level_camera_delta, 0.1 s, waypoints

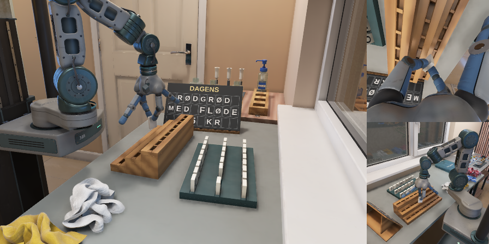R -114 322 981, 4 100 9, -71 -4 71, 6, tips 0 -12 158, 129 0 133, 0 13 158, -129 0 133. Base. Camera 449, 0 33 94, 100 -1 0

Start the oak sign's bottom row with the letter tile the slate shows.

R493527539501463496494t500507497i500500500m500489494r500500500 B500500500
